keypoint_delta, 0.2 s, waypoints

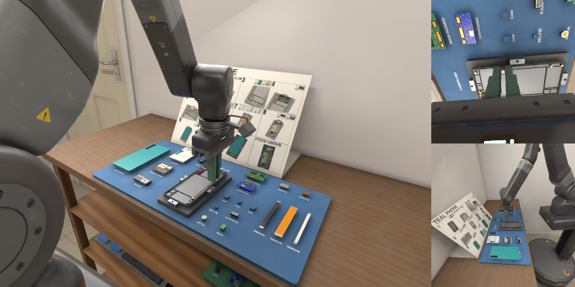R -1 331 514, 0 100 0, -56 0 -83, 7. Camera 384, 0 43 90, 100 -1 0

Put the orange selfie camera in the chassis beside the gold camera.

R496500544498500498503500505
